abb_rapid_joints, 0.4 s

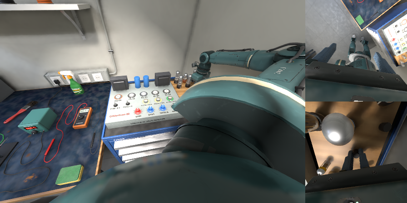R joints 70 111 -89 88 98 -73 -5, 217 -661 42, 0 0 -100, -32 -95 0, 17. L joints 162 21 -125 74 -28 110 -137, 360 142 490, 0 0 -100, 0 -100 0, 110. Torso joints 487. Base. Head -49 44. Camera 82 -62 458, 46 -54 -70, -76 -65 0
T_ROB_R: MoveAbsJ [70.4,111.2,-88.9,88.1,98.0,-73.2,-5.3], vmax, fine, tool0;
T_ROB_R: g_MoveTo 17.1;
T_ROB_L: MoveAbsJ [162.2,20.9,-124.9,74.4,-28.2,109.8,-136.8], vmax, fine, tool0;
T_ROB_L: g_MoveTo 110.0;
Set_torso [487.2];
Set_base [0.0,0.0,0.0];
Set_head [-49.4,44.4];

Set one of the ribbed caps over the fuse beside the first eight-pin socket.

T_ROB_R: MoveAbsJ [70.6,112.3,-82.5,92.3,97.1,-79.2,-8.8], vmax, fine, tool0;
T_ROB_R: g_MoveTo 12.2;
T_ROB_L: MoveAbsJ [162.1,20.9,-124.9,74.4,-28.3,109.8,-136.8], vmax, fine, tool0;
Set_base [-0.2,0.0,0.0];
Set_head [-49.3,44.4];
